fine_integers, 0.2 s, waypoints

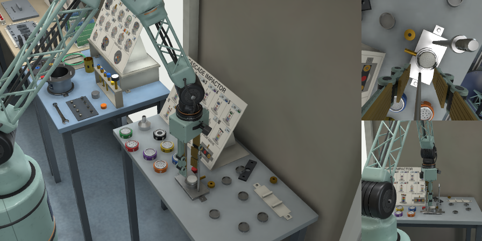R 627 -200 933, 1 0 -100, -97 -26 0, 50. Camera 6 -1200 2047, 40 68 -61, 86 -51 0
62705,-20049,93264,-24944,19095,-97,5004

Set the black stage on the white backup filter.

62928,-17038,93275,-24836,19185,-18,6792
